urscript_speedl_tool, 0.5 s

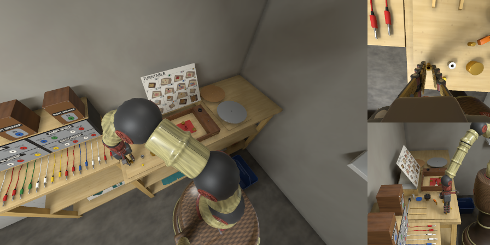R -341 846 319, 1 100 0, 84 -1 54, 16. Base. Camera 899, 0 80 60, 100 -1 0

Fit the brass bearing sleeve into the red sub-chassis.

speedl(in_tool([0.005, 0.098, -0.072, 0.00, 0.00, 0.00]), a=5)
rq_move(253)
set_base([0.000, 0.000, 0.000])
